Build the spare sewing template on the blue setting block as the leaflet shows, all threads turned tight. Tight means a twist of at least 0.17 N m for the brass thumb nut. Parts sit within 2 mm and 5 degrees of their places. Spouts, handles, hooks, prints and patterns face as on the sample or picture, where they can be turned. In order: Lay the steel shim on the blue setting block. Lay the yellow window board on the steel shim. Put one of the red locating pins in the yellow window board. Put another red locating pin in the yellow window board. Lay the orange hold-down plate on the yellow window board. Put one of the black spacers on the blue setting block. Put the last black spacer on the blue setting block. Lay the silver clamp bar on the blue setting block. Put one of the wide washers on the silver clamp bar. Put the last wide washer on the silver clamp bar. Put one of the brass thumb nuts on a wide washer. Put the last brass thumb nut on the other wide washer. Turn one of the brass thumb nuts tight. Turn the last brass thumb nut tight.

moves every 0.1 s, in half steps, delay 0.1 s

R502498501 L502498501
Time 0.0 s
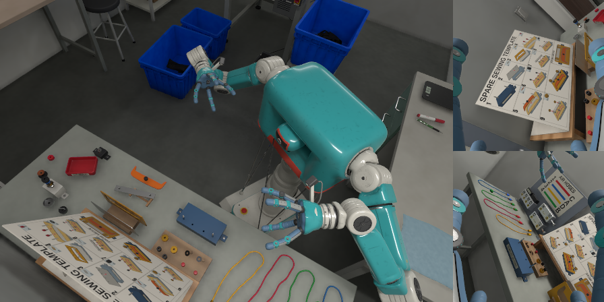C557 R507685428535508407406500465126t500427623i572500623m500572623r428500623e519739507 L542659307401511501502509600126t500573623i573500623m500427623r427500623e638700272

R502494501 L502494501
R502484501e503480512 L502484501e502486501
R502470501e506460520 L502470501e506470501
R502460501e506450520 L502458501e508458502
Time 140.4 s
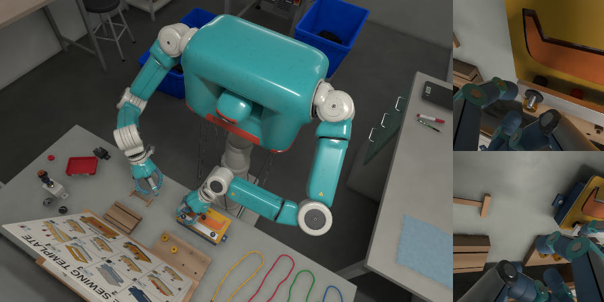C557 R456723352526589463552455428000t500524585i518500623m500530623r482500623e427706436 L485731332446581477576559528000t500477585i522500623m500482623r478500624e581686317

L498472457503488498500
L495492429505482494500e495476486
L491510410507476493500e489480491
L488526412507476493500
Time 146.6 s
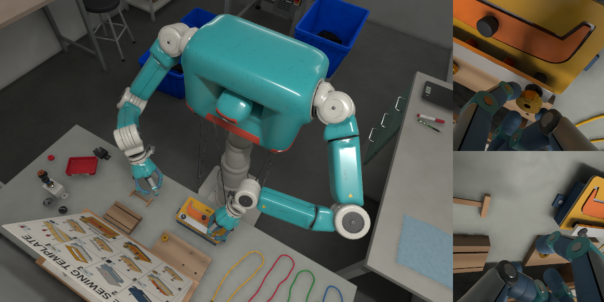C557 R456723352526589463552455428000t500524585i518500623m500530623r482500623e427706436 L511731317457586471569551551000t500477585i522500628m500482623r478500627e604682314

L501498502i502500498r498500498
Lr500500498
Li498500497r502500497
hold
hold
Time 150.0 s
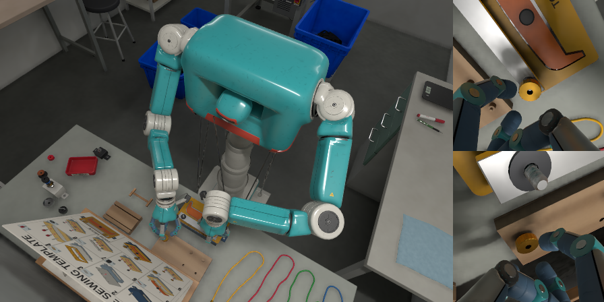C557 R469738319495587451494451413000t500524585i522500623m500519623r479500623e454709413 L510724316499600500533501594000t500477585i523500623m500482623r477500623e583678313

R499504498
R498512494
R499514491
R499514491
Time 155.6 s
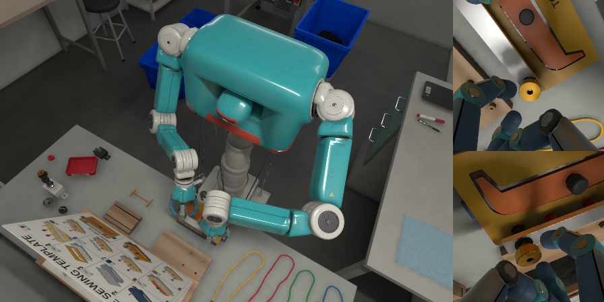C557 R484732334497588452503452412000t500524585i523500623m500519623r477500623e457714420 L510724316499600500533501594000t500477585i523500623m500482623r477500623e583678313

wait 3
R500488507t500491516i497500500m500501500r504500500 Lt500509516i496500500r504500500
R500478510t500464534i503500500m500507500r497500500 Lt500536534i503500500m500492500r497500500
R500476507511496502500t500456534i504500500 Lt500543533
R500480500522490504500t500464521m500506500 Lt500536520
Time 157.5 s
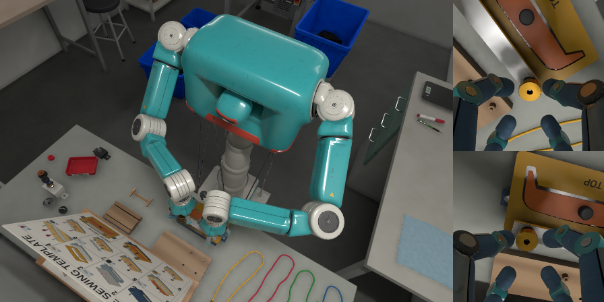C557 R483726332497600501565502424039t500474623i526500623m500526623r474500623e445685391 L510724316499600500533501594038t500526623i526500623m500474623r474500623e583678312

R501498504500388497500
R502496503502388499500
R501496502502388499500
R501498502500388500500
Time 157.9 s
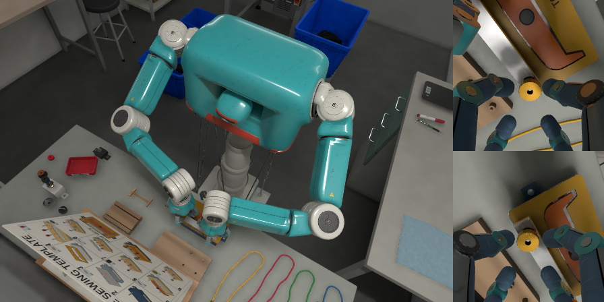C557 R483726332498600501600502497039t500474623i526500623m500526623r474500623e439677388 L510724316499600500533501594038t500526623i526500623m500474623r474500623e583678312

R501498502500388500500
R501496502502386499500
R501496502502386499500
R501498502499388498500 L501498502
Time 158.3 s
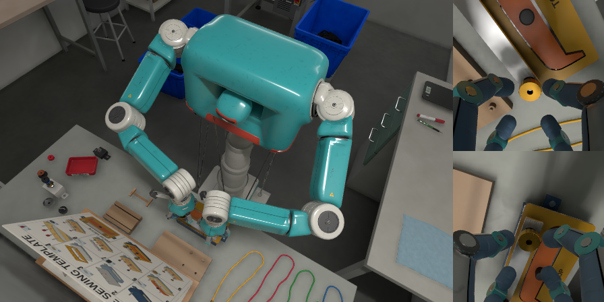C557 R483726332498600501569500572039t500474623i526500623m500526623r474500623e437671387 L510724316499600500533501594038t500526623i526500623m500474623r474500623e583678312

R501498502499388498500 L501504502
R501498502500394500500 L501510502
R502508503500418500500 L502514503498498501500
R501520502500446500500 L501516504
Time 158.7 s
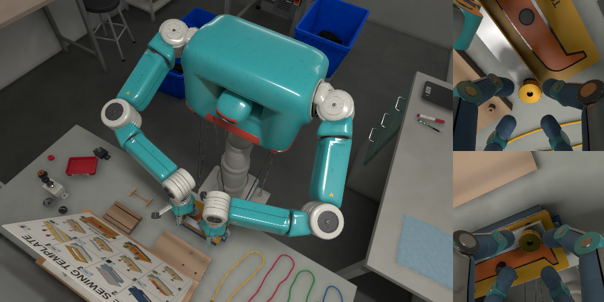C557 R483726332498600500497499600039t500474623i526500623m500526623r474500623e436668386 L510726316499600499533501594038t500526623i526500623m500474623r474500623e583679313

R501524502502460499500 L501516504
R501520502500466500500 L500512503499500498500
R501512502500478500500 L501506502
hold
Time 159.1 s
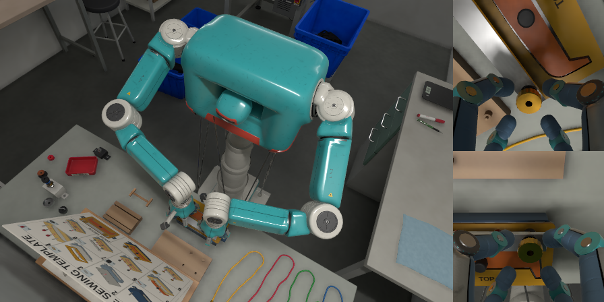C557 R483731332498600501469499595039t500474623i526500623m500526623r474500623e437669386 L510730316499600499532502595038t500526623i526500623m500474623r474500623e583680314

hold
hold
R500502503t500504500i495500500m500495500r505500500 L501502502t500495500i494500500m500505500r505500500
R499508506 L500506500
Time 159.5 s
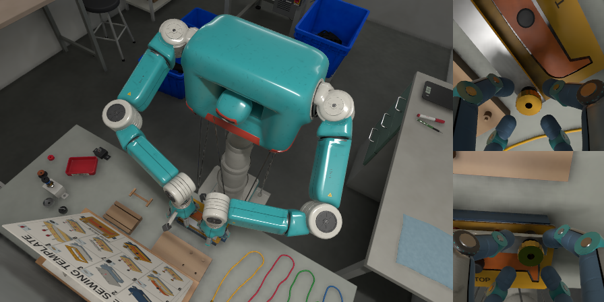C557 R483732333498600501467499594037t500475623i525500623m500525623r475500623e437669386 L510730316499600498532502595037t500525623i525500623m500475623r475500623e583681314

Rt500504500i495500500m500495500 Lt500495500i494500500m500505500r505500500
R500500503t500504500i494500500m500494500r505500500 Lt500495500i494500500m500506500r506500500
Rt500504500i495500500r505500500 Lt500496499i494500498m500506498r506500498
R501498502500508500500t500504500 L501498502500508500500t500486494i480500490m500520490r520500490
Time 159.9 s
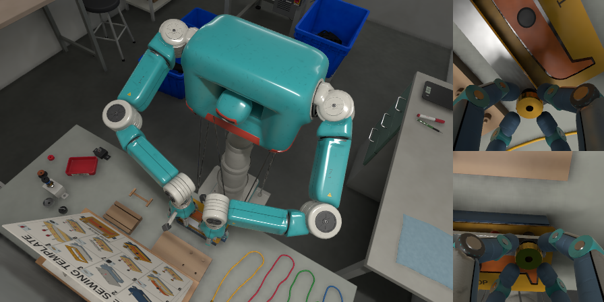C557 R483733333498600501467499594025t500480623i519500624m500519623r481500623e437670386 L510731316499600499532502595024t500519623i518500623m500481623r482500623e583681314

R501498502500544500500t500507497i488500495m500489495r511500495 L501498502500544500500t500497499i496500499m500503499r504500499
R501496502498582501500t500512494i480500489m500481489r518500490 L501496502500582500500t500493497i490500496m500509496r510500496
R501496502498600501500t500509495i484500491m500485492r513500493 L501496502499600498500t500487493i482500490m500517491r518500490
R501496502500606500500t500509495r513500493 L501496502499606498500t500485492i479500488m500520489r521500488
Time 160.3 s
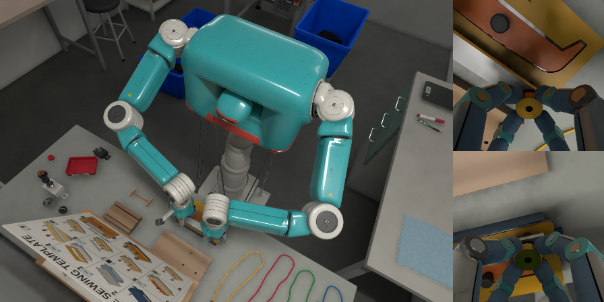C557 R483733333498600501517500599019t500483622i516500623m500515622r484500622e437673387 L510731316499600499574501567019t500517622i516500623m500484622r484500622e583677312

R501496502500606500500 L501496502500606500500t500487493i481500489m500518490r519500489
R501494502498606501500i485500492m500486493r514500493 L503496500498606501500i482500490m500517491r518500490
R500494503498606501500t500510495i483500491m500485492r515500492 L503496500497606500500t500488494r517500491
R500496503500606500500t500512494i481500490m500483491r517500491 L503496500499606498500
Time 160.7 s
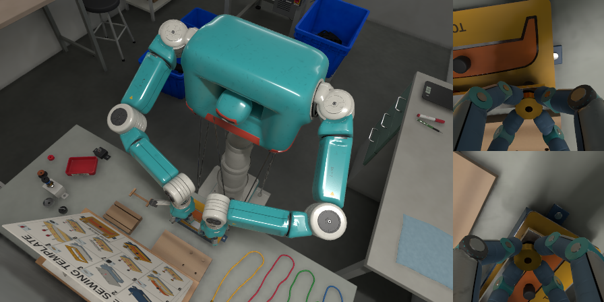C557 R483733333499600500582501558019t500483622i516500622m500515622r484500622e439677389 L510731316499600498600501495018t500516622i516500622m500485622r484500622e582672310

R500496503500606500500 L503496500499606498500e495470489
R500494503501608502500t500513493i479500488m500480489r520500489 L502496499499606498500
R500494503501606502500t500515492i477500486m500478487r522500487 L502496499499606498500
R500496503498606501500m500477486r523500486 L502496499499606498500
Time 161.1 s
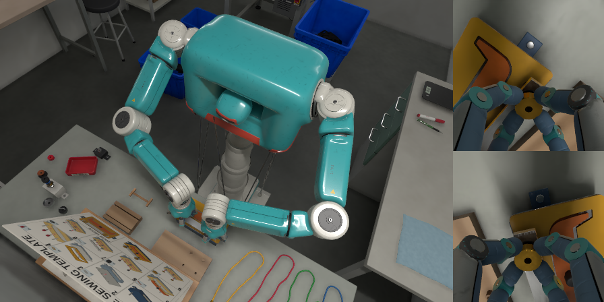C557 R483733333499600501598501483018t500484622i516500622m500515622r484500622e441682391 L510731316499600499567500426018t500516622i516500622m500484622r484500622e581667308

R500494503498606501500m500478486r522500486 L502496499497606500500
R500494503500606500500t500514492i478500487m500479487r521500487 L502496499498606501500t500489494i483500491m500516491
R500496503501606502500 L502496499500606500500
R500494503501606502500t500513493i479500488m500480488r520500488 L500496500499604498500
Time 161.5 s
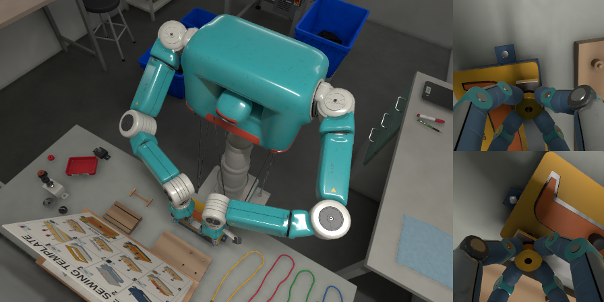C557 R483733333498600501557501418018t500484622i516500622m500515622r484500622e445688393 L510731316499600499495499400018t500516622i516500622m500484622r484500622e581663307

R498494504500606500500 L500496500497604500500
R499496506498606501500 L500496500497606500500
R501494504498606501500 L500496500497608500500
R500494503500606500500 L500496500499606498500
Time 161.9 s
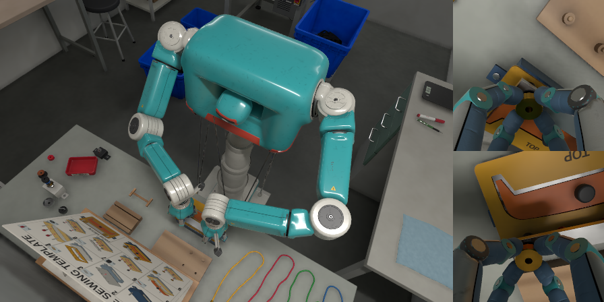C557 R483733333499600500483500401018t500484622i516500623m500515622r485500622e451694395 L510731316499600498426498433018t500516622i516500622m500484622r484500622e580660306

R500496503500606500500t500512493r519500489 L500496500500606500500
R500496503501600502500 L500496500500600500500
R500496503501562502500 L500496500498562501500
Rt500513493 L500496500498524501500
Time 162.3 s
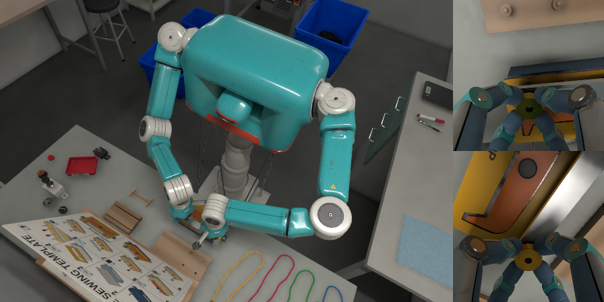C557 R483733333499600501426500432018t500484622i516500623m500515622r485500622e457698397 L510731316499600499400499492018t500516622i516500622m500485622r484500622e579658306

R500494503498504501500t500514492i478500486r520500488
Ri477500486m500479487
hold
Rt500511494i482500490m500484491r516500491 Lt500491496i487500494m500513494r514500494
Rt500504498i494500497m500494497r506500497 Lt500497499i495500498m500505498r505500498
Rt500499500i501500500m500501500r499500500 Lt500501500i501500500m500499500r499500500
R500496503t500498500i502500500m500502500r498500500 Lt500502500i502500500m500498500r498500500
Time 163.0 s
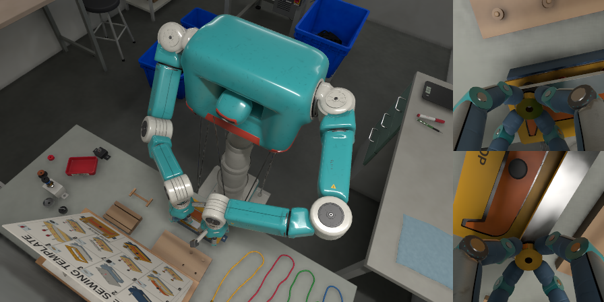C557 R483733333498600500425499434021t500483622i518500623m500516622r484500622e457698397 L510731316499600499400499494021t500518623i516500623m500484622r482500623e579657306

Rt500497500i502500500m500503500r497500500 Lt500503500i503500500m500497500r497500500
Rt500496500i503500500m500504500r496500500 Lt500504500i504500500m500496500r497500500
Lt500504500i506500500m500495500r495500500
Rt500499500m500502500 Lt500504500m500495500
